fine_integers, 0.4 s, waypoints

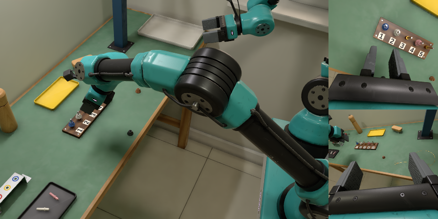R 460 -291 260, 93 24 -28, 22 -97 -11, 94. L 747 80 139, 47 5 -88, 11 -99 0, 28. Camera 328 805 931, 17 -70 -70, -96 -28 6
45954,-29126,26028,-23442,-1573,-17338,9400,74724,8014,13892,-30195,-1614,-7514,2752

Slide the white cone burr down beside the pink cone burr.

45941,-29133,26029,-23428,-1585,-17335,9400,81646,4190,6236,-30628,-1304,-5415,2752
